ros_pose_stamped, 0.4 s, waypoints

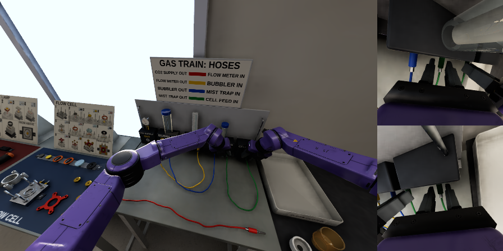R 620 -240 921, 37 19 -91, -9 -97 -24, 27. L 628 -133 919, 32 -45 -83, -8 -89 45, 27. Base. Camera 139 10 1425, 82 10 -57, 12 -99 0
right_pose: {position: {x: 0.6201, y: -0.2398, z: 0.9207}, orientation: {x: -0.975, y: 0.068, z: -0.181, w: 0.112}}
right_gripper: {position: 0.0275}
left_pose: {position: {x: 0.6284, y: -0.1325, z: 0.9192}, orientation: {x: 0.957, y: 0.000, z: 0.170, w: 0.234}}
left_gripper: {position: 0.0275}
base: {forward: 0.0000, left: 0.0000, turn_left: 0.000}

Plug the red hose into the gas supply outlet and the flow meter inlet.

right_pose: {position: {x: 0.5335, y: -0.2363, z: 0.9479}, orientation: {x: -0.953, y: 0.222, z: -0.196, w: 0.057}}
left_pose: {position: {x: 0.5501, y: -0.0273, z: 0.9445}, orientation: {x: 0.956, y: 0.150, z: 0.196, w: 0.156}}
